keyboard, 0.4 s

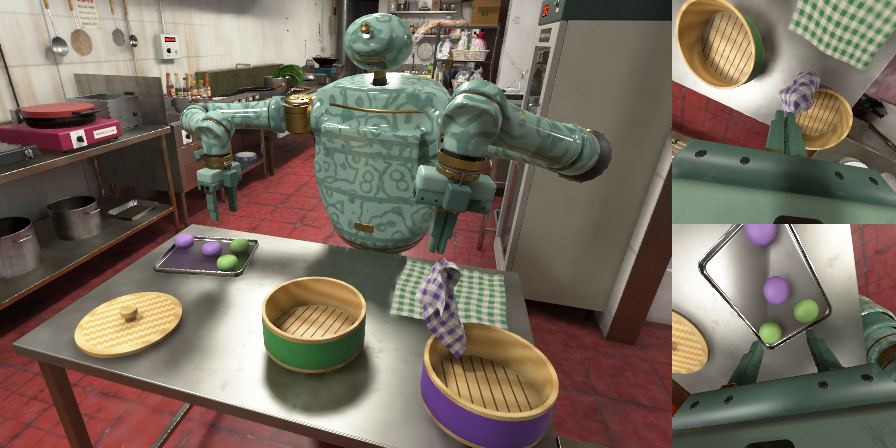R -286 408 961, 0 100 0, 45 0 89, 60. L 168 299 577, -12 99 2, 99 12 -8, 3. Base. Camera 554, 1 42 91, 100 -1 0

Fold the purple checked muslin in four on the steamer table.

L> a71 r2 w56 l3 z2
